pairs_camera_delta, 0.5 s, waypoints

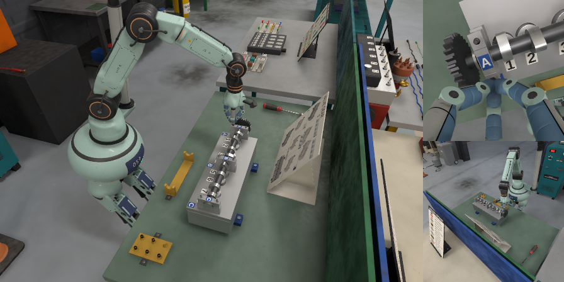R 93 -87 1219, 2 75 66, -93 25 -27, 0, tips 0 -4 146, 5 4 147, -6 4 147. Base. Camera 945, -2 -75 -66

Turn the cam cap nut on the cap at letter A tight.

position x=+2 y=-3 z=-3 rotation rx=-0.9 ry=-45.4 rz=-39.8 grip=+43 thumb thumb_x=+0 thumb_y=+27 thumb_z=-20 index index_x=-34 index_y=-21 index_z=-33 middle middle_x=+34 middle_y=-20 middle_z=-32 | base forward=+0 left=+0 turn_left=+0.0
